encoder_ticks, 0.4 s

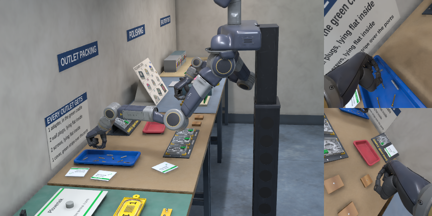R joints -65 -47 94 106 75 -77 -45, 347 -397 126, 0 0 -100, 87 49 0, 0, tips 17 39 106, 19 51 107, 6 43 69, -10 41 61, -21 40 55. L joints 17 44 -33 51 28 -54 -9, 668 177 39, 0 -1 -100, -96 27 0, 0, tips 18 -38 106, 19 -53 108, 7 -44 64, -10 -42 57, -21 -41 52. Torso joints 632. Base. Camera -10 1887 756, 20 -94 -28, -98 -19 -4
1306,1510,3122,3257,2898,1173,1541,0,17,39,106,19,51,107,6,43,69,-10,41,61,-21,40,55,2237,2549,1673,2634,2365,1437,1948,0,18,-38,106,19,-53,108,7,-44,64,-10,-42,57,-21,-41,52,632,0,0,2048

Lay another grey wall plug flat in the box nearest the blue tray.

1306,1510,3122,3257,2898,1174,1541,0,18,41,105,19,50,106,6,43,69,-10,42,61,-21,40,55,2354,2418,1639,2873,2465,1262,1735,0,19,-41,104,20,-50,106,7,-44,64,-10,-42,57,-21,-40,52,632,0,0,2048
